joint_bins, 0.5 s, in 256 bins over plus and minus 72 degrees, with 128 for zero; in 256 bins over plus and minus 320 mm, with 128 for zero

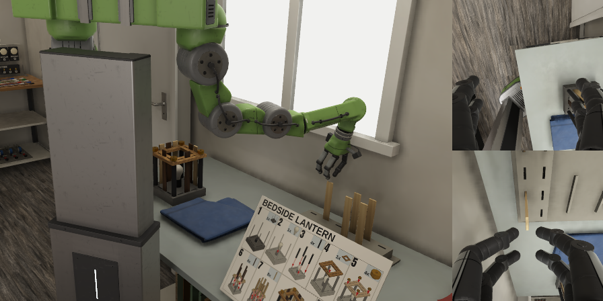R joints 48 20 50 28 150 127 -58, 475 -542 227, 14 22 -97, -84 54 0, 22, tips 18 -19 146, 18 19 147, -18 19 147, -18 -19 147. L joints 30 -3 83 39 105 165 -147, 470 420 342, 0 -1 -100, 75 -66 0, 126, tips 18 74 147, 18 -74 147, -18 -74 147, -18 74 147. Torso joints 839. Base. Camera -1037 -604 826, 90 26 -34, 29 -95 4

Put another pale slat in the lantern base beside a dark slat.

128 127 125 130 131 124 130 44 128 128 128 128 128 128 128 128 128 128 128 128 128 128 128 128 128 128 128 255 128 128 128 128 128 128 128 128 128 128 128 128 128 128 128 128
